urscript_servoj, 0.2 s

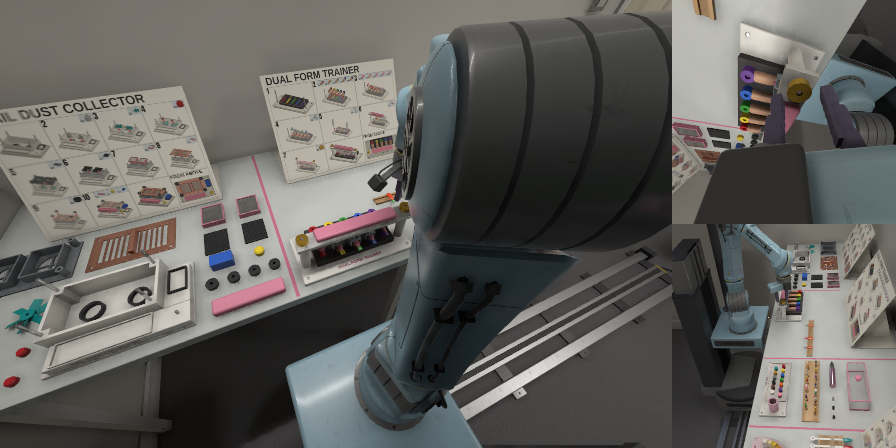R joints 78 -7 46 122 -14 74 5, 339 -138 129, 1 1 -100, -87 -49 -1, 36. Torso joints 296. Base. Camera 13 154 502, 61 -25 -75, -38 -92 0
servoj([1.3530, -0.1262, 0.8053, 2.1299, -0.2484, 1.2944, 0.0948])
rq_move(127)
set_torso([0.296])
set_base([0.000, 0.000, 0.0000])

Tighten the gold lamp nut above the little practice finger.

servoj([1.2649, -0.1365, 0.7243, 2.1450, -0.2506, 1.2996, -0.3277])
